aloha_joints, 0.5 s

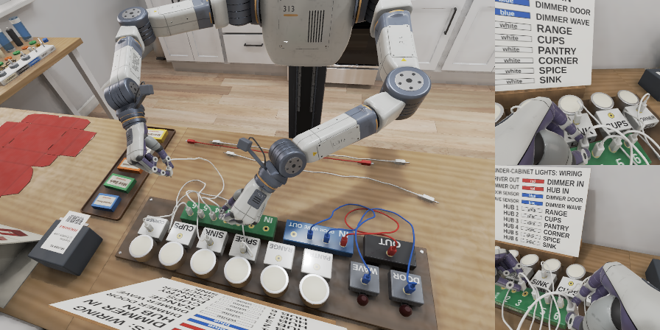R joints 92 65 -100 89 107 -34 28, 636 -294 961, 2 57 -82, 100 -2 0, 2, tips 15 36 124, 16 59 125, 7 45 62, -10 43 56, -22 42 51. L joints 75 10 -88 63 63 -30 77, 695 -127 886, -5 -70 -71, -100 2 4, 2, tips 15 -34 125, 16 -57 126, 7 -45 62, -10 -43 56, -22 -42 51. Torso joints 653. Base. Camera 1011 91 1485, -61 -25 -75, -25 96 -12
[1.304, 0.178, -1.539, 1.105, 1.104, -0.524, 1.349, 0.02, 0.015, -0.034, 0.125, 0.016, -0.057, 0.126, 0.007, -0.045, 0.062, -0.010, -0.043, 0.056, -0.022, -0.042, 0.051, 1.608, 1.139, -1.743, 1.558, 1.867, -0.602, 0.490, 0.02, 0.015, 0.036, 0.124, 0.016, 0.059, 0.125, 0.007, 0.045, 0.062, -0.010, 0.043, 0.056, -0.022, 0.042, 0.051, 0.653, 0.000, 0.000, 0.000]

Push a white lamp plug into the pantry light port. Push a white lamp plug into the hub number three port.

[1.261, 0.195, -1.534, 1.109, 1.047, -0.449, 1.370, 0.00, 0.016, -0.045, 0.121, 0.017, -0.047, 0.123, 0.007, -0.045, 0.062, -0.010, -0.044, 0.055, -0.022, -0.041, 0.051, 1.608, 1.139, -1.743, 1.559, 1.866, -0.602, 0.491, 0.00, 0.016, 0.043, 0.122, 0.017, 0.052, 0.123, 0.007, 0.045, 0.062, -0.010, 0.043, 0.055, -0.022, 0.042, 0.051, 0.653, 0.000, 0.000, 0.000]
